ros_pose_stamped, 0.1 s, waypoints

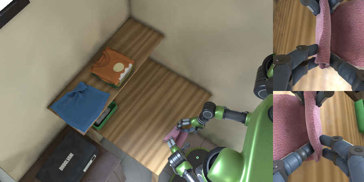R 336 -55 867, 63 53 -56, 67 0 75, 7, tips 0 -13 146, 12 9 148, -12 11 147. L 336 39 867, 63 -53 -57, -67 0 -74, 6, tips 0 17 145, 12 -6 147, -12 -5 147. Base. Camera 183 499 2493, 28 -34 -90, -81 -58 -4
right_pose: {position: {x: 0.3359, y: -0.0546, z: 0.8673}, orientation: {x: 0.539, y: 0.701, z: 0.456, w: 0.098}}
right_gripper: {position: 0.0065}
right_thumb: {thumb_x: 0.0000, thumb_y: -0.0135, thumb_z: 0.1459}
right_index: {index_x: 0.0115, index_y: 0.0092, index_z: 0.1476}
right_middle: {middle_x: -0.0115, middle_y: 0.0111, middle_z: 0.1466}
left_pose: {position: {x: 0.3356, y: 0.0386, z: 0.8668}, orientation: {x: -0.543, y: 0.700, z: -0.454, w: 0.099}}
left_gripper: {position: 0.0059}
left_thumb: {thumb_x: 0.0000, thumb_y: 0.0171, thumb_z: 0.1454}
left_index: {index_x: 0.0115, index_y: -0.0063, index_z: 0.1473}
left_middle: {middle_x: -0.0115, middle_y: -0.0055, middle_z: 0.1472}
base: {forward: 0.0000, left: 0.0000, turn_left: 0.000}

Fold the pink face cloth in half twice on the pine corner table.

right_pose: {position: {x: 0.3477, y: -0.0551, z: 0.8515}, orientation: {x: 0.565, y: 0.705, z: 0.424, w: 0.057}}
right_gripper: {position: 0.0000}
right_thumb: {thumb_x: 0.0000, thumb_y: 0.0018, thumb_z: 0.1390}
right_index: {index_x: 0.0115, index_y: -0.0042, index_z: 0.1420}
right_middle: {middle_x: -0.0115, middle_y: 0.0002, middle_z: 0.1422}
left_pose: {position: {x: 0.3480, y: 0.0391, z: 0.8513}, orientation: {x: -0.566, y: 0.705, z: -0.423, w: 0.063}}
left_gripper: {position: 0.0000}
left_thumb: {thumb_x: 0.0000, thumb_y: 0.0026, thumb_z: 0.1394}
left_index: {index_x: 0.0115, index_y: 0.0053, index_z: 0.1414}
left_middle: {middle_x: -0.0115, middle_y: 0.0065, middle_z: 0.1416}
base: {forward: 0.0000, left: -0.0004, turn_left: 0.000}
